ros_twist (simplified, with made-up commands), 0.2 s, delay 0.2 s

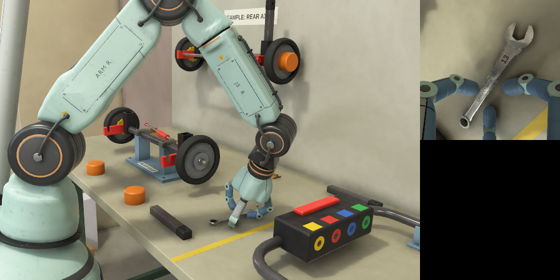R 355 -118 6, 0 43 -90, 1 -90 -43, 36, tips 0 -25 133, 24 13 131, -23 13 131. Base. Camera -215 -772 422, 57 78 -25, 81 -59 2

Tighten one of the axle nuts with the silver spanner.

twist: {linear: {x: -0.001, y: 0.001, z: 0.034}, angular: {x: -0.51, y: 0.01, z: 0.00}}
gripper: {position: 0.042}
thumb: {thumb_x: 0.000, thumb_y: 0.000, thumb_z: 0.000}
index: {index_x: -0.008, index_y: -0.003, index_z: -0.001}
middle: {middle_x: 0.000, middle_y: 0.000, middle_z: 0.000}
cmd_vel: {linear: {x: 0.000, y: 0.000}, angular: {z: 0.00}}
